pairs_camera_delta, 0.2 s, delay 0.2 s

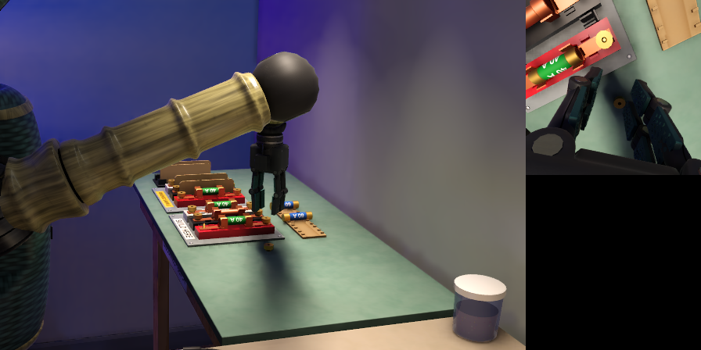R 12 70 1763, -2 97 25, 90 13 -41, 39. Base. Camera 621, 3 -97 -26

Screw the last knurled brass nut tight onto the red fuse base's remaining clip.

position x=+1 y=+31 z=-38 rotation rx=+0.9 ry=-38.0 rz=-9.6 | base forward=+0 left=+0 turn_left=+0.0
